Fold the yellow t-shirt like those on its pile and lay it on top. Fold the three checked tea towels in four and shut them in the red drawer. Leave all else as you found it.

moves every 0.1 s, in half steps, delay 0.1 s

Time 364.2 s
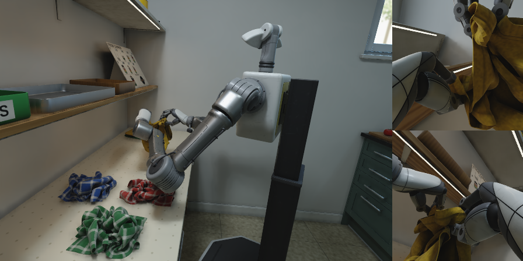C515 R456573545422553532451415520002t519549631i527567637m506569635r488560631e538573607 L425573548455542579479581445000t518453633i527440637m505456630r488449631e478587419

Rt503528484 Lt504466481 B533463501
Rt503528484 Lt504466481 B538458501
Rt503528484 Lt504466481 B539456501
Rt503528484 Lt504466481 B538457500
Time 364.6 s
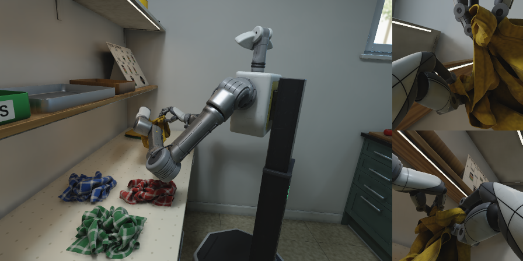C515 R451573566422554532450416520002t519549631i527567637m506568635r488560631e533573627 L420573569455542579480581445000t518453633i527440637m505456630r488449631e473587439

Rt503528484 Lt504466481 B534462500
Rt503528484 Lt504466481 B528469500
Rt503528484 Lt504466481 B519479500
R504496494t503528484 Lt504466481 B509490500
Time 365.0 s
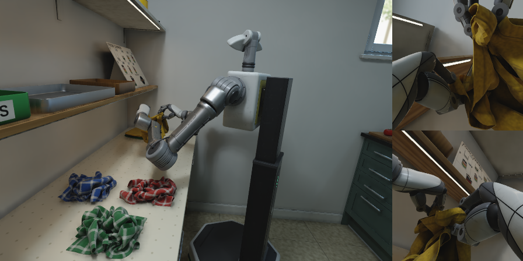C515 R446573588422554531450416520002t519549631i527567637m506568635r488560631e528573648 L415573591455543579480581445000t518453633i527440637m505456630r488449631e468587459

Rt503528484 Lt504466481
Rt503528484 Lt504466481
Rt503528484 L501498497t504466481
Rt503528484 Lt504466481
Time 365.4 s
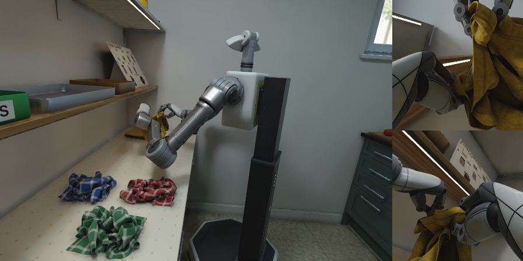C515 R446572590421553531451415520002t519549631i527567637m506568635r488560631e527573652 L415573593455542579480581445000t518453633i527440637m505456630r488449631e468587462

Rt503528484 Lt504466481
Rt503528484 Lt504466481
Rt503528484 Lt504466481
Rt503528484 Lt504466481
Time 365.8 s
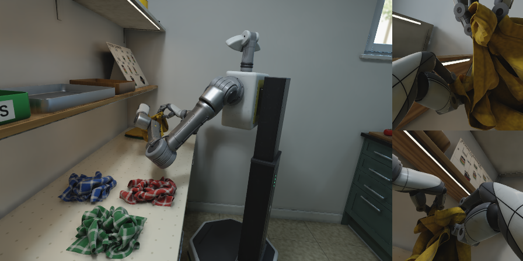C515 R445573591422554531450416520002t519549631i527567637m506568635r488560631e527573652 L414573594455542579480581445000t518453633i527440637m505456630r488449631e467587463

Rt503528484 Lt504466481
Rt503528484 Lt504466481
Rt503528484 Lt504466481
Rt503528484 Lt504466481
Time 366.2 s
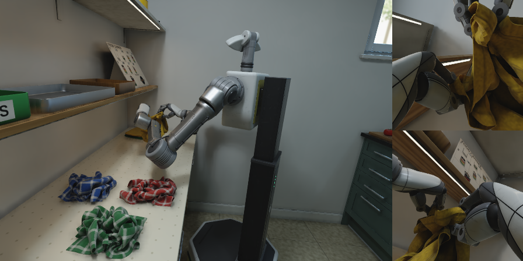C515 R445573590422553532450415520002t519549631i527567637m506568635r488560631e527573652 L414573593455542579480581445000t518453633i527440637m505456630r488449631e467587463

R503498497t503528484 L502498495t504466481 B500500499
R502498490500498500500t503528484 L501498488500498500500t504466481 B501499496
R499498483500496500500t503528484 L500498480500496500500t504466481 B502498493
R496498477500496500500t503528484 L499498474500496500500t504466481 B503498490
